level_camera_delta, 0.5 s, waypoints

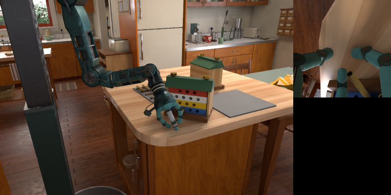R 104 441 792, 37 93 0, -9 3 100, 37, tips 0 -26 153, 23 13 152, -25 14 153. Base. Camera 1377, -1 37 93, 100 3 0

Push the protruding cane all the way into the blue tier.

R483502497497501501499t500500500i501501501m502498500 B500500500
